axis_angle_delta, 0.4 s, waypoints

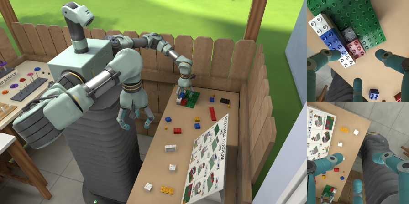R 382 -269 481, 0 0 -100, -98 17 0, 60, tips 0 -38 146, 33 19 147, -33 19 146. L 439 424 91, 0 0 -100, 99 -13 0, 69, tips 0 44 147, 36 -21 147, -36 -21 147. Base. Camera 619 -758 1014, -25 73 -64, 96 29 -5

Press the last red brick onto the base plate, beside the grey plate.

right position: 0.1 0.0 0.0; gripper: 6.0; thumb: 0.0 0.1 0.0; index: 0.1 -0.1 0.0; middle: 0.0 0.0 0.0
left position: 0.8 -12.6 -0.8; rotation: 0.00 0.00 -1.00 28.7; gripper: 7.6; thumb: 0.0 0.3 0.0; index: 0.4 -0.2 0.0; middle: -0.4 -0.2 0.0
base: 0.0 0.0 0.0
